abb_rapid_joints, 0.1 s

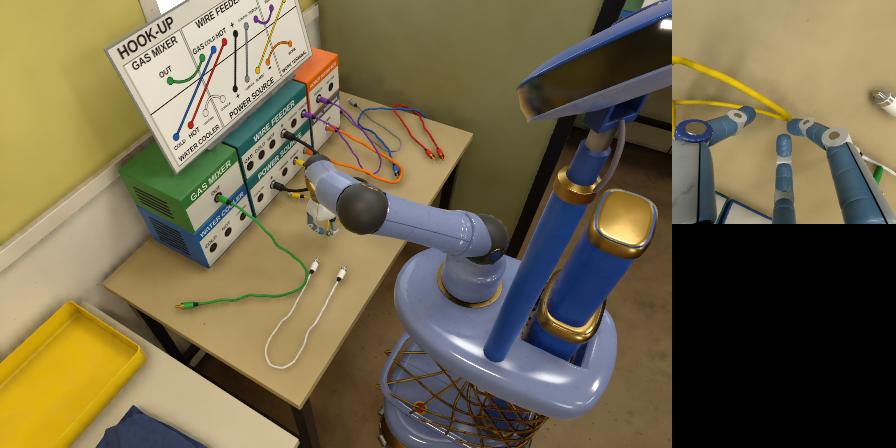R joints -53 53 -68 113 -122 -57 36, 483 9 849, 1 -5 -100, -18 98 -5, 29, tips 0 -43 147, 10 6 147, -10 6 147. Torso joints 500. Base. Camera -35 719 1911, 36 -53 -76, -85 -52 -4
MoveAbsJ [-52.8,53.4,-68.0,113.4,-122.0,-56.7,36.0], vmax, fine, tool0;
g_MoveTo 28.7;
Set_thumb [0.0,-42.9,146.7];
Set_index [10.4,6.3,146.6];
Set_middle [-10.3,6.1,146.7];
Set_torso [500.5];
Set_base [0.0,0.0,0.0];

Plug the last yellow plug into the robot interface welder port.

MoveAbsJ [-52.2,54.7,-65.2,115.1,-119.1,-53.9,34.2], vmax, fine, tool0;
g_MoveTo 28.2;
Set_thumb [0.0,-42.6,147.1];
Set_index [10.2,6.1,146.5];
Set_middle [-9.6,5.8,146.4];
